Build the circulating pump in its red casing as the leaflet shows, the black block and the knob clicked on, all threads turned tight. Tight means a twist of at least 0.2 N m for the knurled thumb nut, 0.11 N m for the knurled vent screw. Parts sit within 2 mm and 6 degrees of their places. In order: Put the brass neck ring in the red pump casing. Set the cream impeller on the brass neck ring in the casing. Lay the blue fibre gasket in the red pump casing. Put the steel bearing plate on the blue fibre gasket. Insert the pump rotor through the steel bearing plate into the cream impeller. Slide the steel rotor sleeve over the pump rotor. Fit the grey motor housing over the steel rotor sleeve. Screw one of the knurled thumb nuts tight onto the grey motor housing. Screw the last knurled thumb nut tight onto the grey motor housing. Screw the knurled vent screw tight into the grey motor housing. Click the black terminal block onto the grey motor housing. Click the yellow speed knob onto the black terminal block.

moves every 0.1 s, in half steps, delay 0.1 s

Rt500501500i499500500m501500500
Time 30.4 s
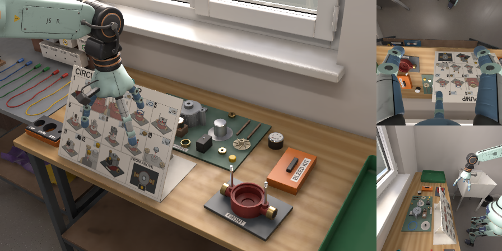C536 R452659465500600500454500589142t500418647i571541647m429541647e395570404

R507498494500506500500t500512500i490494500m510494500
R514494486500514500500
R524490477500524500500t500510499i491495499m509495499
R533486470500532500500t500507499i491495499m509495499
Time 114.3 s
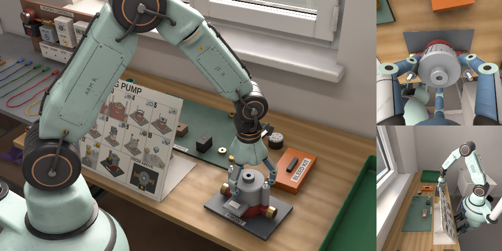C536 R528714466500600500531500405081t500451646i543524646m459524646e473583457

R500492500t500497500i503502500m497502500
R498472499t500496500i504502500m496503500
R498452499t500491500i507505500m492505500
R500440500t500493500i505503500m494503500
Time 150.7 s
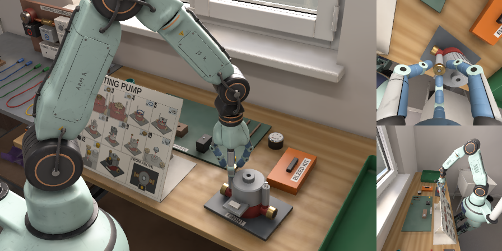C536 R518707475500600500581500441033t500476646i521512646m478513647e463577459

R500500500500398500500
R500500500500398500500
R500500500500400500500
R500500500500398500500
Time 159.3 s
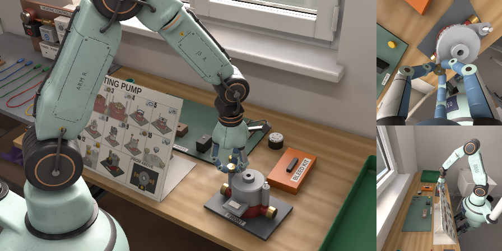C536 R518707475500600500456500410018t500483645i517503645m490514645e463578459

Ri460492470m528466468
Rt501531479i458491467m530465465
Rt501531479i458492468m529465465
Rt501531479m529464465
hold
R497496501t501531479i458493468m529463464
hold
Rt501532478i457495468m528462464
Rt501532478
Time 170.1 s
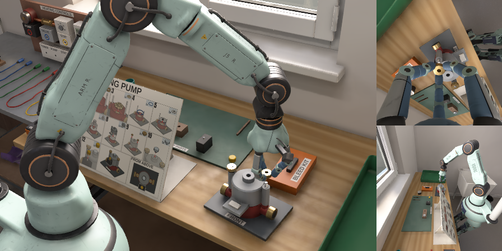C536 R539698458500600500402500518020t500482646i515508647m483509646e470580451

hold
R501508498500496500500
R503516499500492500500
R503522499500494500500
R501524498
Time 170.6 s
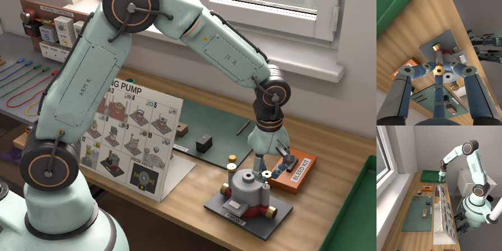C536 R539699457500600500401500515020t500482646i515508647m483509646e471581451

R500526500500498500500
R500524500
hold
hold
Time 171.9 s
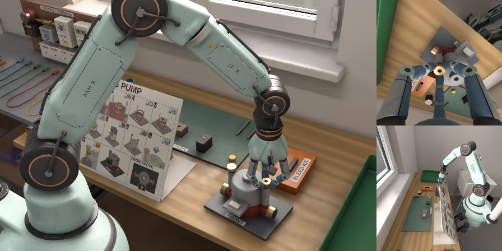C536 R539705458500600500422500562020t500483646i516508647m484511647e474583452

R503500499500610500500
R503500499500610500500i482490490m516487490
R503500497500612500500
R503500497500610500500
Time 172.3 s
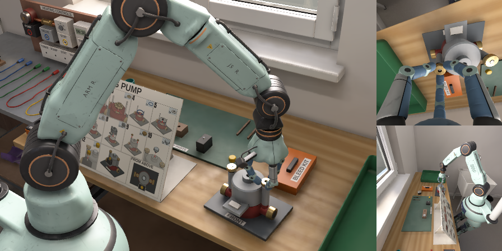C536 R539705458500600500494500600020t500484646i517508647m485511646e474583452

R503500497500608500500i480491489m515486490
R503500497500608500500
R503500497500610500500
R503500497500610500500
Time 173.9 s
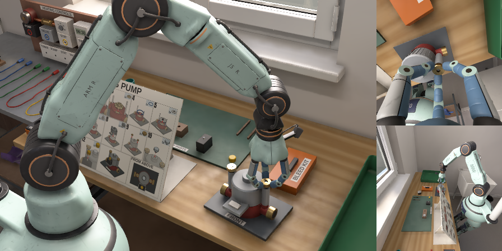C536 R539706458500600500491500400020t500481646i514508646m483507646e474583452

R501500498500608500500
R501500498500610500500t500515493i485492491m518491491
R501500498500610500500
R501500498500602500500
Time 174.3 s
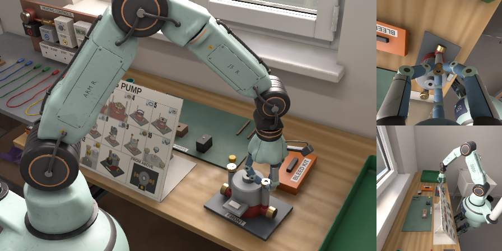C536 R539706457500600500428500431020t500482646i513509646m482508646e475583452

R501500498500564500500
R501500498500522500500i485490491m518490490
hold
hold
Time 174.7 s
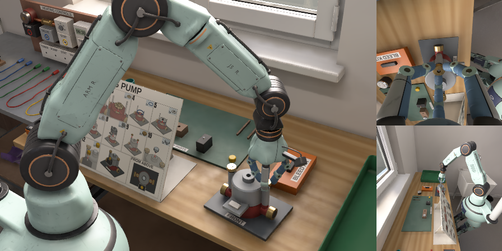C536 R539706457500600500404500474020t500483646i514509646m482508647e474583452

R503500499500496500500t500507497i492495496m510495496
R504500500500490500500t500501500i499500500m501500500
R503500499500478500500t500498500i502501500m498501500
R503500499500462500500t500495500i503502500m497501500
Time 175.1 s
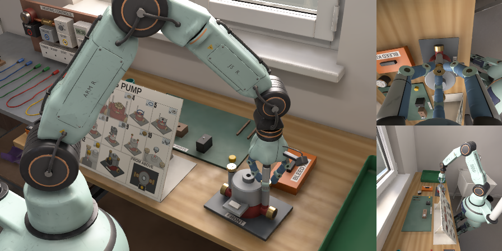C536 R539706457500600500405500469022t500482646i515510647m481509647e475583452

R502502501500434500500t500495500i504501500m497502500
R500500500498408499500t500497500i503501500
R500500500498396499500i503501500m499501499
R500500500500394500500t500499500i503501500m501501499
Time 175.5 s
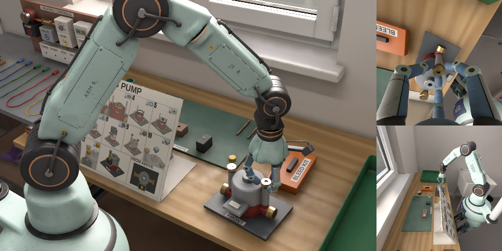C536 R540706457500600500436500424030t500477646i518511647m477511647e475583452

R500500500500392500500
R500500500500392500500m501501500
R500500500500392500500t500499500
R500500500500392500500
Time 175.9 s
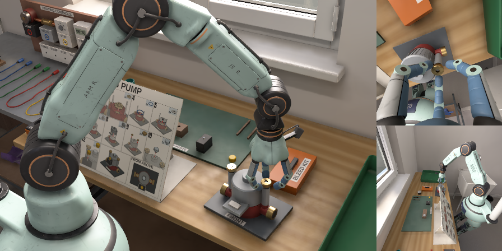C536 R540706457500600500512500401032t500476646i521512647m478512646e475583452

R500500500500394500500
R500500500500394500500
R500500500500392500500
R500500500500394500500
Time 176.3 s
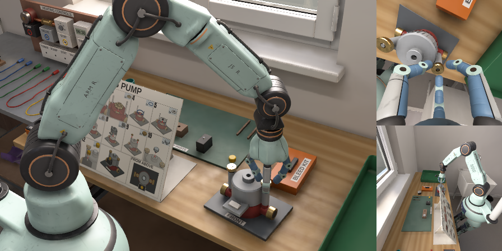C536 R540706457500600500574500433033t500476646i521512647m478512646e475583452

R500500500500394500500
R500500500500394500500
R500500500500392500500
R500500500500394500500
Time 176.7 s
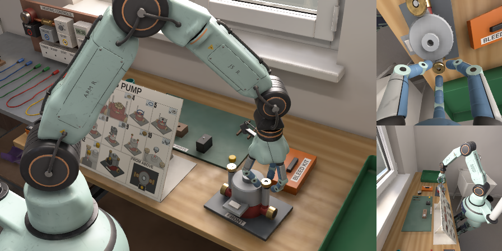C536 R539706457500600500598500517033t500476646i521512647m478512646e475583452

R500500500500394500500
R500500500500394500500
R500500500500392500500
R500500500500394500500
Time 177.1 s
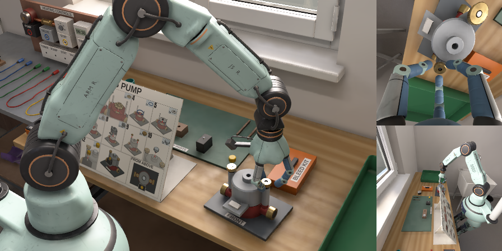C536 R539706457500600500556500583033t500476646i521512647m478512646e475583452

R500500500498392499500
R500500500498392499500
R500500500500394500500
R500500500500392500500
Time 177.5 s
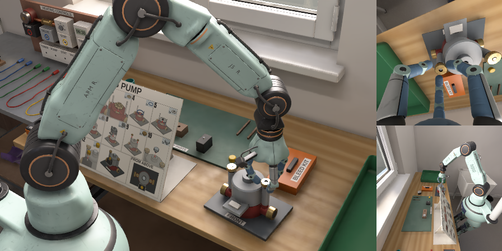C536 R539706457500600500477500597033t500476646i521512647m478512646e475583452

R500500500500394500500
R500500500500392500500
R500500500500396500500
R500500500500404500500
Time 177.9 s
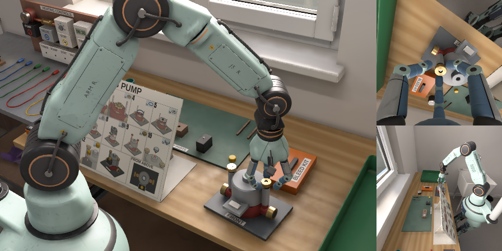C536 R540706457500600500414500551033t500476646i521512647m478512646e475584452

R500500500500436500500
hold
hold
hold
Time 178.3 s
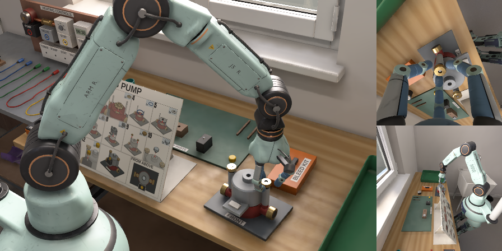C536 R540706457500600500401500515033t500476646i521512647m478512646e475584452

Rt500504500i496497500m504498500
R500500500500504500500
R500500500500506500500t500504500i496497500m504498500
R500500500500508500500t500504500i495497500m500501500
R500500500500510500500t500504501i495498500m499500500
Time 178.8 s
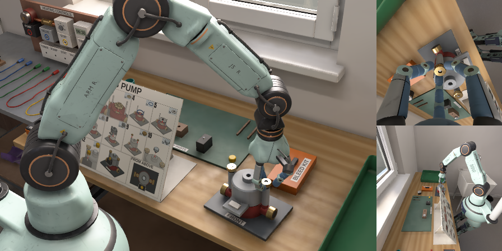C536 R539706457500600500402500519025t500480646i517510647m481511647e475584452

R500500500500520500500t500504501i499500500
R500500500500556500500t500505500
R500502500500590500500t500506500i500501499m501500500
R500502500500606500500t500505497i490496496m507496497
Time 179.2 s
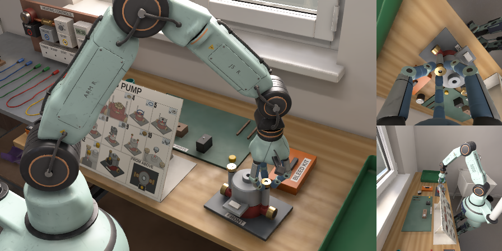C536 R540706457500600500412500548023t500484647i518509648m480511647e475583452

R499500502500608500500t500509495i482491492m514492494
R499500502500606500500t500513492i476488487m518490490
R501500503500608500500i476490487m516491491
R501500503500608500500i476493488
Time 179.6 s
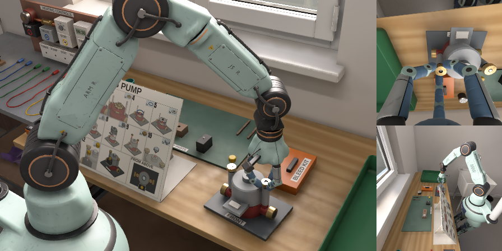C536 R539706457500600500465500594019t500485646i518506647m483510646e475583452

R503498503500608500500i476495488m514491492
R504498501501606498500
R506498502501606498500
R506498502500608500500
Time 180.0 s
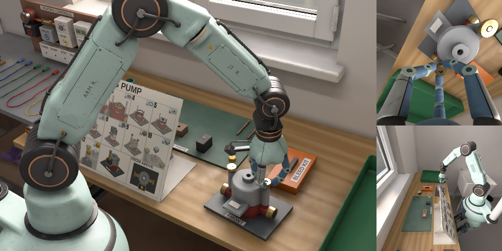C536 R539706457500600500553500585019t500485646i518506647m484510645e475583452

R508500501500610500500
R508498501501608498500i475496488m514492493
R509498499501610498500
R509500499501608498500
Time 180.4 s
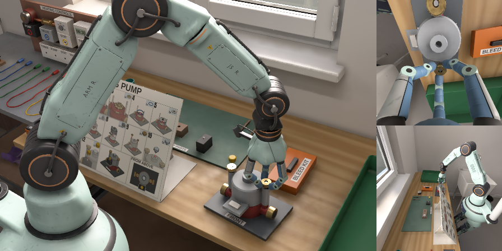C536 R538706458499600500596501529019t500484647i518505647m484509645e475583452

R510498497498608499500
R508498497498608499500
R508500495501608498500
R507498494501606498500
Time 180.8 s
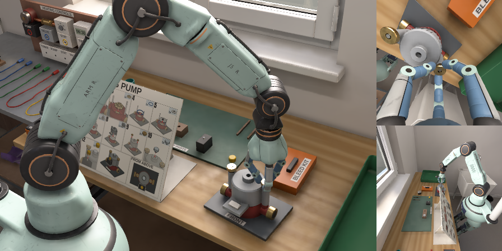C536 R539706458499600500580500440019t500484647i517505647m483508646e475583452

R507498494500608500500
R505500493500608500500
R503500493498610499500t501516492i477497488m516496492
R503498493498608499500
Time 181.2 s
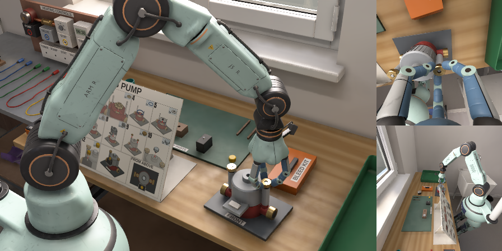C536 R539706458500600500511500401019t500483647i515506647m481506646e475584452

R500500494500608500500
R500500494500606500500t501515493i479495489m519496492
R498498495500608500500
R498498495500608500500
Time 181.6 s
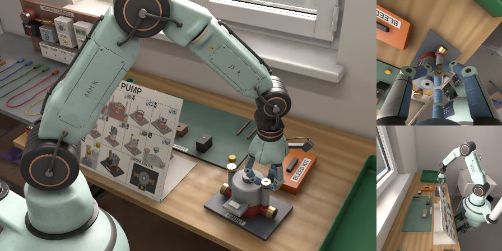C536 R540706458500600500435500424019t500485646i514507646m480507646e475584452

R498500495499602502500t501513493m520496491
R497498497499564502500
hold
R496500499500502500500
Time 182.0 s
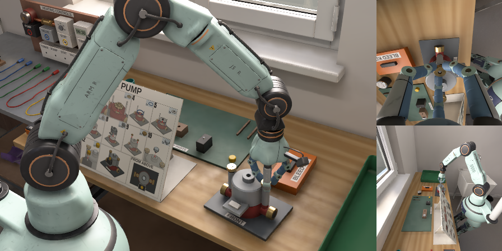C536 R540706457500600500404500473019t500486646i514507646m480509646e475584452

hold
R496498499t500509496i485495493m515495494
R496498499500496500500t500503499i495498498m505499498
R496498499500490500500t500499500i501501500m499501500
R498500499500478500500t500497500i502502500m497502500
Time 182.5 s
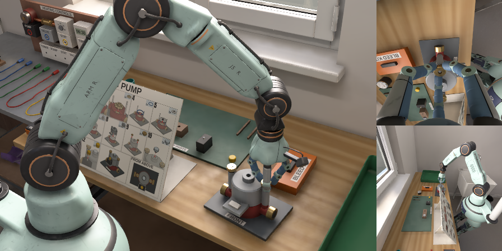C536 R540706457500600500404500473020t500485646i515507647m480509646e475584452

R498500499500462500500t500496499i504503499m496503500
R498500499500434500500t500493499i506505499m496505500
R500500500500408500500t500492500i505504500m498503500
R500500500498396499500t500495500m502500500
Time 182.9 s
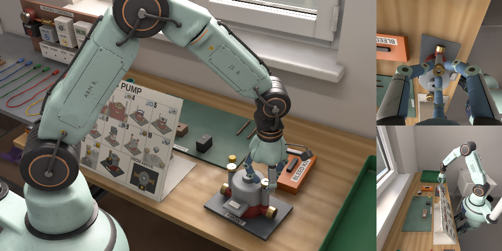C536 R539706457500600500423500437032t500478646i520511646m476513647e475584452

R500500500498394499500t500499501m503499500
R500500500500394500500m503499500
R500500500500394500500
R500500500500394500500
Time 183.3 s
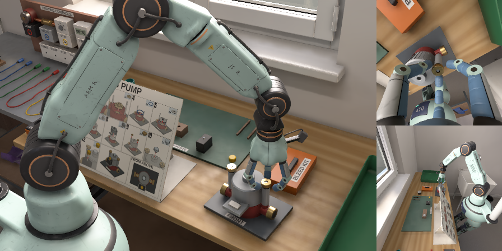C536 R539706457500600500492500400034t500476647i522512647m478512646e475584452

R500500500500392500500
R500500500500394500500
R500500500500392500500
R500500500500392500500
